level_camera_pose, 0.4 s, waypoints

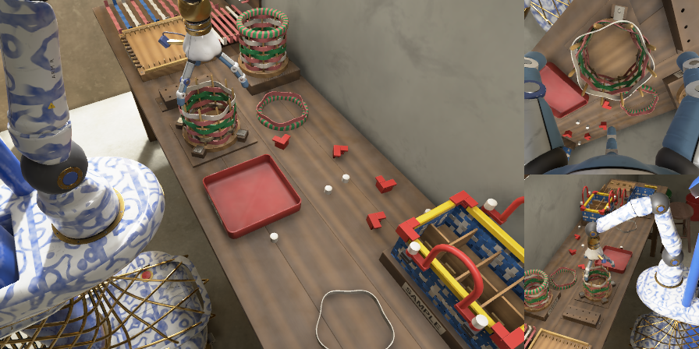R -147 575 775, 1 100 0, 61 -1 79, 142, tips 0 -96 138, 83 48 137, -83 48 138. Base. Camera 757, -1 77 63, 100 1 0
R463644444501600500561499579142t500500500i500500500m500500500 B500500500

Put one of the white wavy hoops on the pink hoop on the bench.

R463657444500600500561500579142
